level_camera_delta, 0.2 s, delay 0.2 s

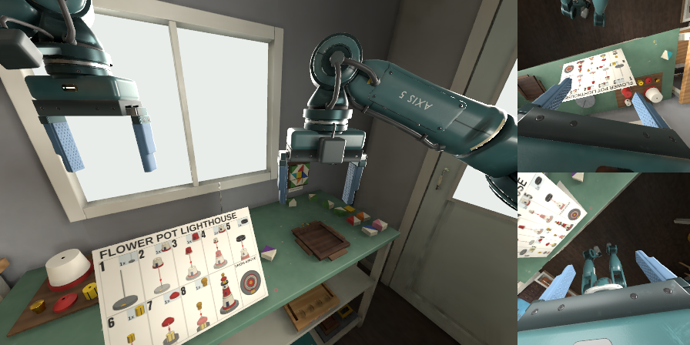R 104 157 281, 0 100 0, 100 0 0, 110. L -235 87 262, 0 100 0, -100 0 0, 110. Base. Head 0 21. Camera 598, 0 36 93, 100 0 0

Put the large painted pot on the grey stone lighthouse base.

R499500500500500500500 L499500500500500500500 B513554367
